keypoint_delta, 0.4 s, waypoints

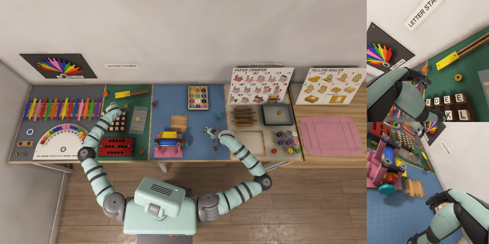R 168 1223 387, 0 100 0, -64 0 77, 69, tips 13 -1 105, 20 80 105, 5 80 105. L -453 1271 587, 0 100 0, 54 0 -84, 59, tips 12 -3 105, 20 -75 106, 6 -76 105. Base. Camera 1420, 0 93 37, 100 0 0

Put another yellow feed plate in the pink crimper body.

R496499501500501500500501500t500500500i500500500m500500500 L496502501502501496499501504t500500500i500500500m500500500 B514569453
